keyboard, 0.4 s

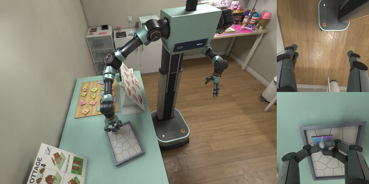R -213 871 542, 0 100 0, 93 -1 38, 5, tips 0 -14 130, 12 11 131, -12 6 129. L 562 845 890, -3 100 0, -17 0 99, 126, tips 0 75 145, 12 -74 147, -12 -74 147. Base. Camera 930, -4 69 72, 100 5 0

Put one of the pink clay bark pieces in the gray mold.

R> a1 f12 w8 e1 x5 L> w1
